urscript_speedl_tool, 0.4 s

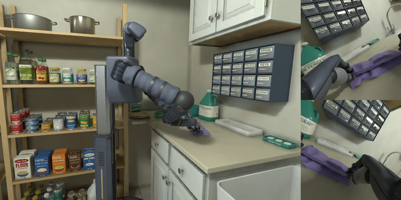R 304 350 1094, 56 80 21, 82 -57 -4, 0, tips 14 44 124, 22 50 126, 4 49 125, -13 47 122, -27 49 110. L 315 350 1297, 54 79 -27, -82 57 4, 0, tips 14 -42 125, 21 -51 126, 4 -49 126, -12 -47 121, -27 -49 109. Base. Camera 1286, 0 13 99, 100 -1 0

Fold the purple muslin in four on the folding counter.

speedl(in_tool([0.000, 0.000, 0.000, 0.00, 0.00, 0.00]), a=5) # right
rq_move(189) # right
set_thumb([-0.002, -0.080, 0.014]) # right
set_index([0.001, 0.069, 0.013]) # right
set_middle([-0.001, 0.057, 0.006]) # right
set_ring([0.000, 0.044, 0.000]) # right
set_little([-0.001, 0.049, 0.001]) # right
speedl(in_tool([-0.001, 0.001, 0.000, 0.00, 0.00, 0.00]), a=5) # left
rq_move(187) # left
set_thumb([-0.005, 0.089, 0.012]) # left
set_index([0.004, -0.072, 0.013]) # left
set_middle([-0.003, -0.068, 0.005]) # left
set_ring([0.001, -0.044, 0.002]) # left
set_little([-0.001, -0.051, 0.000]) # left
set_base([0.000, 0.000, 0.000])
